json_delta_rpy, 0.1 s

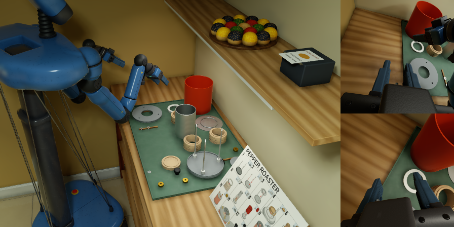R 609 -177 173, 61 -15 -78, 8 -97 25, 62. L 502 53 255, 61 -58 -54, -62 -78 13, 28. Base. Camera -718 -1450 1156, 62 56 -55, 68 -74 1

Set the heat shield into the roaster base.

{"right": {"position": {"x": 6.2, "y": -23.2, "z": 4.5}, "rotation": {"roll": -0.7, "pitch": 0.0, "yaw": 0.1}}}
